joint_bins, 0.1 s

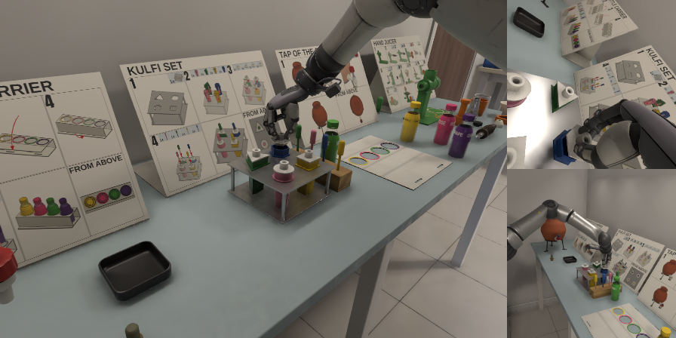R joints 124 5 -53 86 -90 61 79, 522 -410 124, 0 1 -100, 98 21 1, 9, tips 13 26 104, 20 46 105, 6 50 105, -9 36 47. Torso joints 696. Base. Camera 382 286 399, 25 -85 -46, -96 -29 2

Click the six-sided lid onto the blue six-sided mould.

127 129 129 128 129 127 127 0 128 128 128 128 128 128 128 128 128 128 128 128 128 128 128 128
